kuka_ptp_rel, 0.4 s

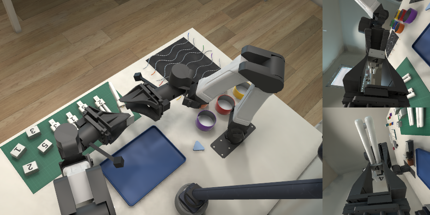R joints 32 -1 153 -64 38 -79, 341 1 178, 11 99 2, -17 4 -99, 31. L joints 20 1 150 -61 25 93, 284 34 184, 9 -100 -1, -6 0 -100, 39. Camera -43 332 965, 32 -44 -84, -68 -73 12

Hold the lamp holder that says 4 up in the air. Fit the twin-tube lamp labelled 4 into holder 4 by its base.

R: PTP_REL {A1 0.42, A2 0.08, A3 1.42, A4 -1.86, A5 0.86, A6 0.00}
R: GRIP(21.4)
L: PTP_REL {A1 0.04, A2 0.00, A3 0.00, A4 0.01, A5 -0.53, A6 0.00}
L: GRIP(29.4)
